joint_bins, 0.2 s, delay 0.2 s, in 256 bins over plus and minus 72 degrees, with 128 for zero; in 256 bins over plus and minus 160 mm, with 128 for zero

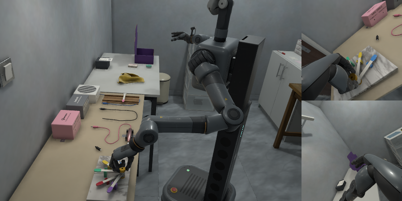R joints -8 17 40 138 -143 58 -109, 505 -375 386, 88 40 -25, 43 -90 10, 96, tips 17 -13 122, 29 106 123, 6 107 125, -18 107 121. L joints -53 30 44 115 56 -52 -1, 179 658 70, -1 0 -100, -84 -54 1, 19, tips 17 -28 123, 25 -63 125, 6 -64 124, -13 -41 58. Torso joints 670. Camera -317 1296 818, 45 -76 -46, -85 -53 5

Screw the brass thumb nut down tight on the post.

128 128 128 128 128 128 128 255 128 128 128 128 128 128 128 128 128 128 128 128 136 140 130 108 153 104 78 13 128 128 128 128 128 128 128 128 128 128 128 128 128
